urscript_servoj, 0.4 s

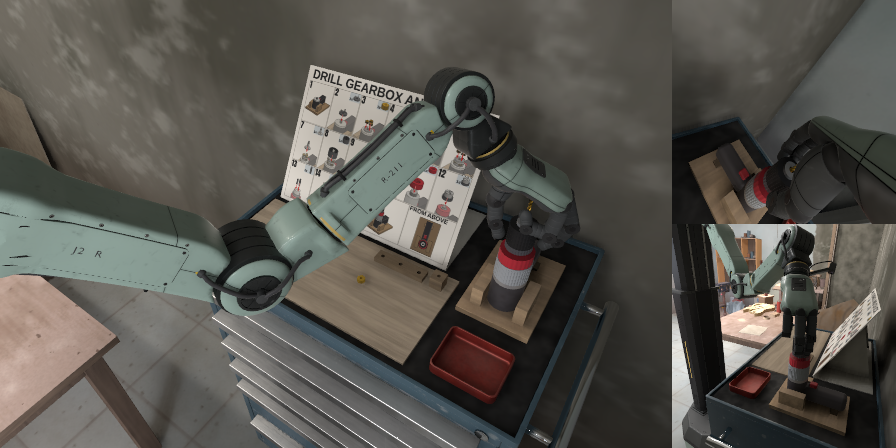R joints 22 41 82 -22 -93 32, 713 -327 180, 1 1 -100, 48 -88 0, 47, tips 19 22 148, 30 89 150, 8 89 150, -13 48 80. Torso joints 780. Base. Camera 130 -502 711, 53 52 -67, 67 -74 -5
servoj([0.3922, 0.7166, 1.4394, -0.3797, -1.6206, 0.5602])
rq_move(150)
set_thumb([0.019, 0.022, 0.148])
set_index([0.030, 0.089, 0.150])
set_middle([0.008, 0.089, 0.150])
set_ring([-0.013, 0.048, 0.080])
set_torso([0.780])
set_base([0.000, 0.000, 0.0000])

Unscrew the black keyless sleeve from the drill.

servoj([0.3099, 0.8707, 1.1321, -0.6542, -1.8059, 1.1636])
rq_move(151)
set_thumb([0.019, 0.023, 0.148])
set_base([0.000, 0.000, -0.0001])
